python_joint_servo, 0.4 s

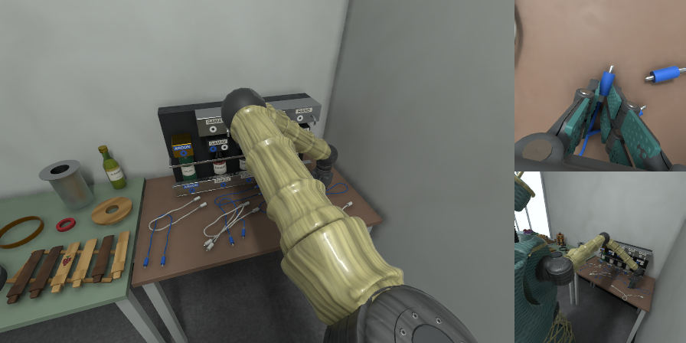R joints 102 17 -57 91 75 -56 163, 511 -785 19, -1 5 -100, 99 12 -1, 14. Torso joints 638. Base. Head -42 37. Camera 115 -59 761, 59 -54 -60, -67 -74 0
arm.servo_j([1.784, 0.305, -0.988, 1.591, 1.307, -0.985, 2.853])
arm.gripper.move(0.014)
torso.move(0.638)
base.move(0.000, 0.000, 0.000)
head.move(-0.734, 0.646)

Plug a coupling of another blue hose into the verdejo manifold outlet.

arm.servo_j([1.827, 0.289, -1.018, 1.610, 1.273, -1.006, 2.866])
arm.gripper.move(0.000)
head.move(-0.732, 0.646)
